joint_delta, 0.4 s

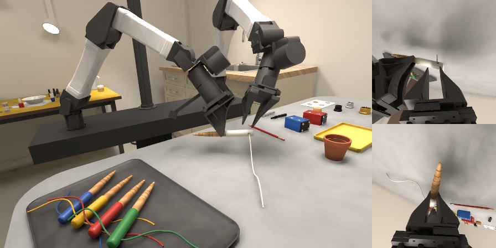R joints 53 38 84 21 101 -9, 411 97 66, 50 34 -79, -78 57 -25, 15. L joints 8 23 99 38 60 -19, 446 172 92, 21 -54 -82, 57 75 -34, 26. Camera 899 -231 312, -86 38 -34, 43 90 -6

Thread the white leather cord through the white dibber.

R500500500500500500495 L472430634367443490500
